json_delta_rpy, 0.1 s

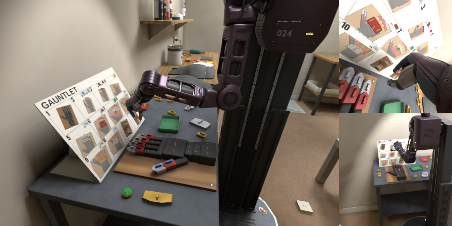R 144 -493 116, -25 5 -97, -31 -95 4, 12, tips 12 21 105, 13 57 106, 6 35 59, -8 35 52, -19 34 48. Base. Camera 743 -207 478, -86 -21 -47, -25 97 2

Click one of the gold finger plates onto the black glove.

{"arm": {"position": {"x": -23.5, "y": -9.8, "z": 0.2}, "rotation": {"roll": -0.2, "pitch": -0.8, "yaw": -4.7}}}
